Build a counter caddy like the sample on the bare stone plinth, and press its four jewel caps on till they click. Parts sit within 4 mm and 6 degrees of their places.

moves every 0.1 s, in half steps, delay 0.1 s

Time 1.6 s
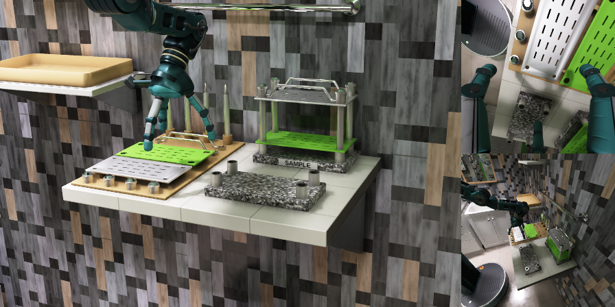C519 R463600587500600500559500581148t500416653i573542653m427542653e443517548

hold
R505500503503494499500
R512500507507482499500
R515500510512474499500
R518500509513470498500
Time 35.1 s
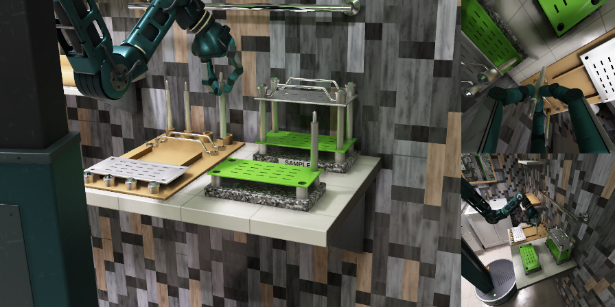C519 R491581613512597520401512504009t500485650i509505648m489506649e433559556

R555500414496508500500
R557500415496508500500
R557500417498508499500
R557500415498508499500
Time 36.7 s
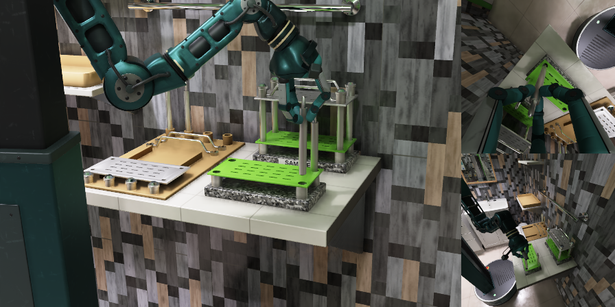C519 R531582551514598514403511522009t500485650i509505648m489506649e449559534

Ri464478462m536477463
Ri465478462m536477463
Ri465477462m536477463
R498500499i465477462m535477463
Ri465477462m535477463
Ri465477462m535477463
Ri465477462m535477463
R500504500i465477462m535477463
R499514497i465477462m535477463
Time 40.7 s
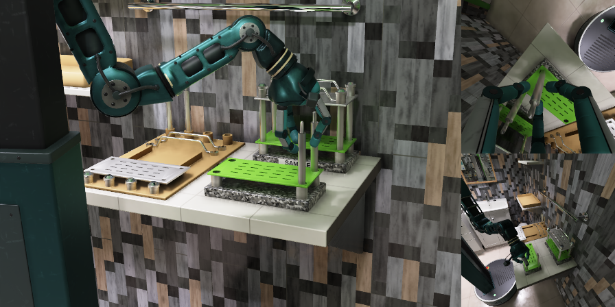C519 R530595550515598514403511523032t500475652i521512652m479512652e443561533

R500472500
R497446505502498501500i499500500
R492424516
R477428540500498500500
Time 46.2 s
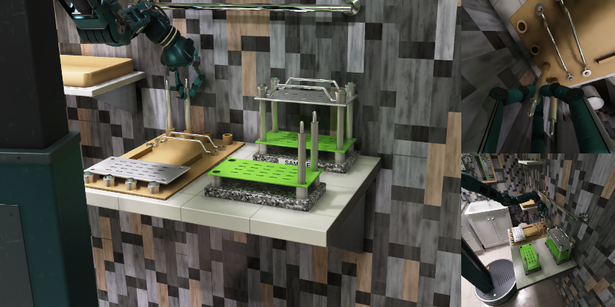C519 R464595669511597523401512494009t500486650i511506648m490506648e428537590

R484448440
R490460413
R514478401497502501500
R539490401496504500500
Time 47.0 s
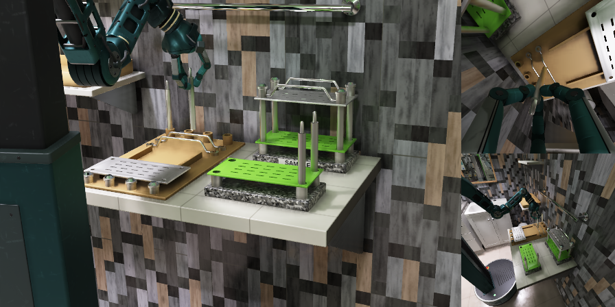C519 R471582635512597521401513496009t500486650i510506648m490506648e428556565

R551498405495504502500
R551498405
R552498405497504501500
R553498408497504501500
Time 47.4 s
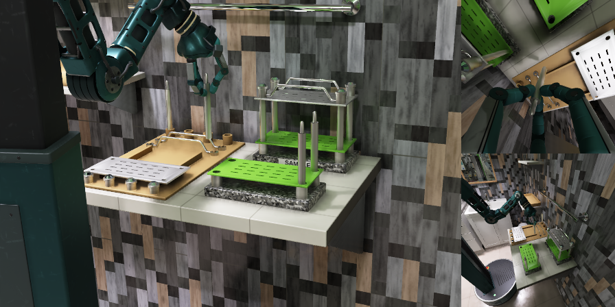C519 R482582614511598519401511498009t500486650i510506648m490506648e430561553

R549498413496504500500
R542500420
R529500445498502499500
R517500468
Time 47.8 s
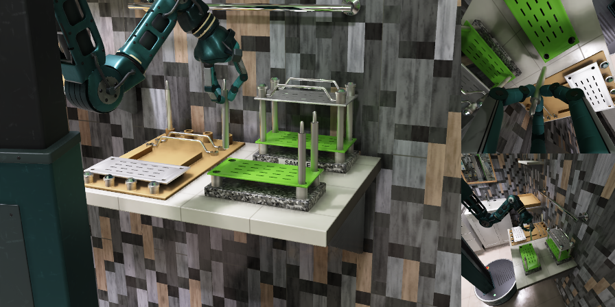C519 R492581594511598517401511501009t500486650i510506648m490506648e431563544

R509498487
R505500496498502499500
hold
hold
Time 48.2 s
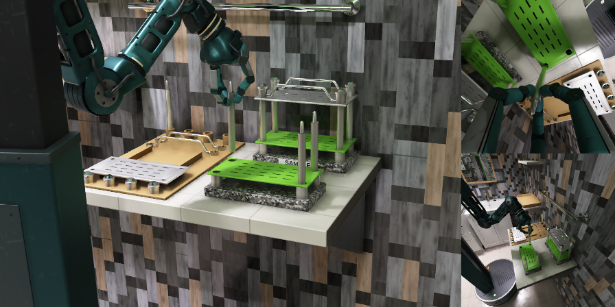C519 R495582589511598516401511502009t500486650i510506648m490506648e431563542

Rt500535472i464478463m536478463
Ri464478463m536478464
Ri464478463m536478464
Ri464478463m536478464
Ri464478463m536478464
R498508499i464478463m536478464
R498518499498500499500i464478463m536478464
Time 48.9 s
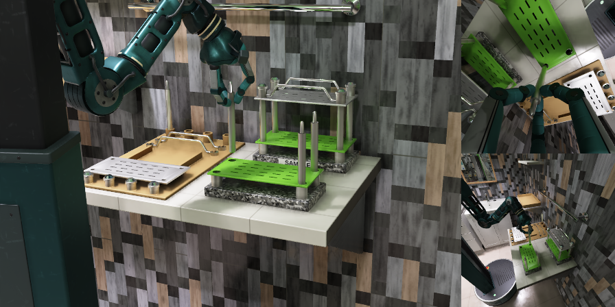C519 R495582590512598516401511502009t500486650i510506648m490506648e431563543

R497522501i464478463m536478464
R499518502i464478463m536478464
R500516500i464478463m535478464
R501516498i464478463m535478464
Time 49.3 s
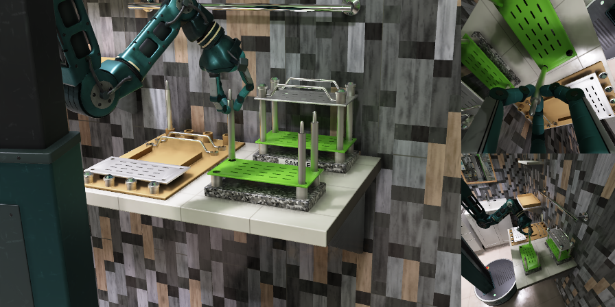C519 R495586590512598515401512502009t500486650i510506648m490506648e429564541

R501514498i464478463m535478464
R500512500i464478463m535478464
Ri464478463m535478464
R500502500i464478463m535478464
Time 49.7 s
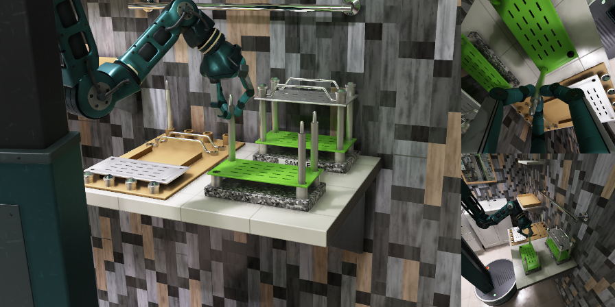C519 R495589590512598515401512502009t500486650i510506648m490506648e428564540

R500500500i464478463m535478464
Ri464478463m535478464
R500500500i464477463m535478464
R500510500i464477463m535478464
R500520500i465477463m535478464
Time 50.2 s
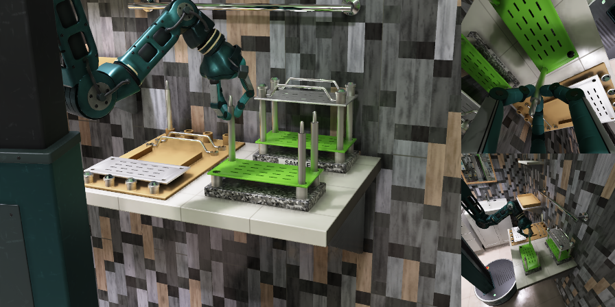C519 R495590590512598515401512502009t500486650i510506648m490506648e428564540

R500522500i465477463m535478464
R500520500t500528480i471481474m529482475
R500512500t500510494i489493493m511493493
Rt500499500i500500501m500500501
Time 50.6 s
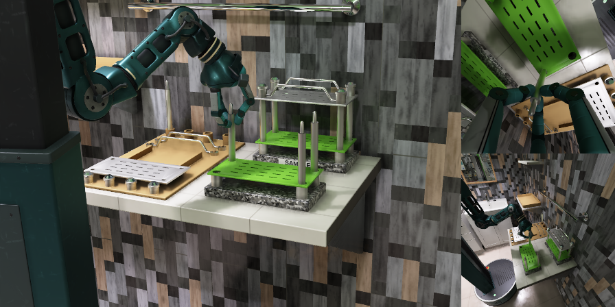C519 R495594590512598515401512502010t500485650i511506649m490506649e427565539

Rt500499500i501501500m499500500
Rt500499500i501501500m499501500
Rt500499499i502501499m499501499
Rt500497500i503502500m497502500
Rt500497500i503502500m497502500
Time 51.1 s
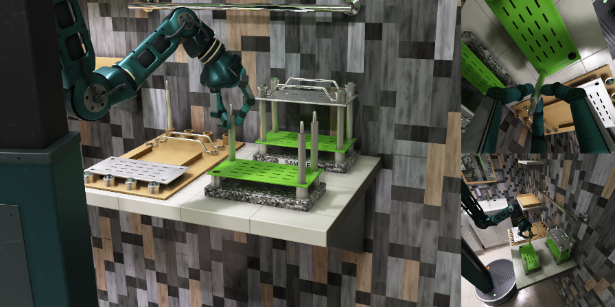C519 R495594590512598515401512502015t500482650i513507649m487507649e427565538

Rt500498500
Rt500497501i504502502m496502502
Rt500496501i505503502m495503502
Rt500496502i505503503m495503503
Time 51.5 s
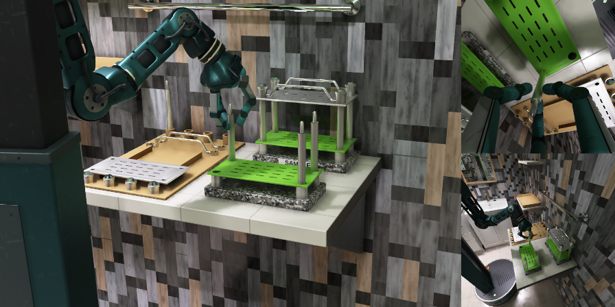C519 R495594590512598515401512502022t500479651i516509649m484509649e427565538

Ri504502502m496502502
hold
Rt500499500
Rm499501500
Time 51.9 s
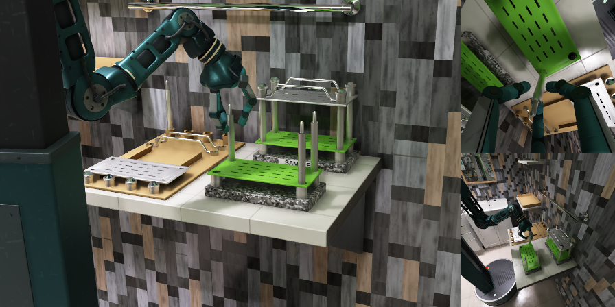C519 R495594590512598515401512502032t500475652i521512652m479512652e427565538

hold
R500494500
R500476500
R500454504t500501500i499499500m501499500
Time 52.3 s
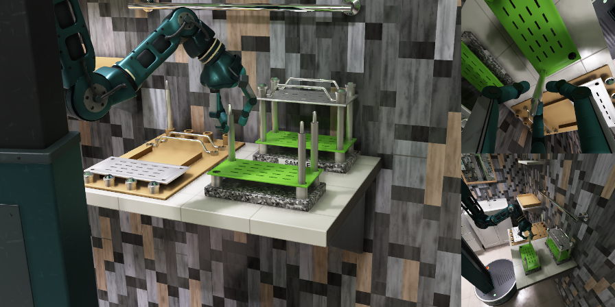C519 R495594590512598515401512502033t500475652i521512652m478512652e427565539

R499428515t500505499i494497498m506496498
R496424537500498500500t500501500i499499500m501499500
R492450570i501501500
R486480595502496501500i503502501m497502501
